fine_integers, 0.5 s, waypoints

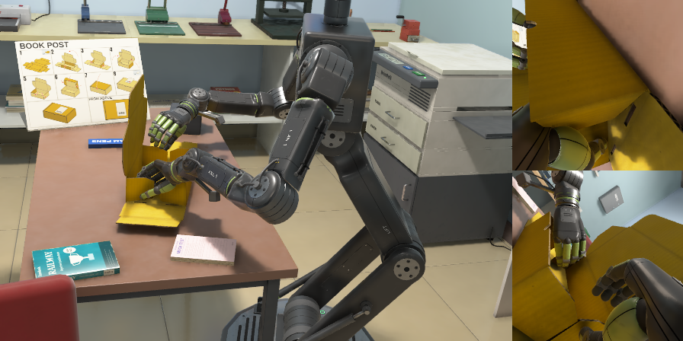R 468 -87 72, 41 52 -75, 4 81 58, 43, tips 15 19 124, 21 77 125, 4 78 125, -13 77 122, -28 79 110. L 474 130 17, 76 14 -63, -13 99 6, 0, tips 14 -44 122, 16 -57 125, 5 -55 124, -13 -50 121, -28 -54 109. Base. Camera 138 1577 762, 3 -91 -40, -100 -6 8
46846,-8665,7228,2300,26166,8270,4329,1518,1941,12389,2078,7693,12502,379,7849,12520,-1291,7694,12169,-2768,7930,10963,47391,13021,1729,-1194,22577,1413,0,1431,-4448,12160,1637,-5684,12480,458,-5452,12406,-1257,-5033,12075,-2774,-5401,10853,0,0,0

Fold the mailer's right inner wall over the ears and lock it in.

46896,-8701,7204,2284,26165,8251,4313,1547,1774,12442,2076,7601,12576,381,7626,12593,-1294,7664,12166,-2765,7880,10964,47379,13410,372,-1190,22241,1522,0,1996,-7259,10574,1990,-3810,11637,449,-4780,12038,-1212,-4849,11969,-2778,-5401,10949,15,-2,1
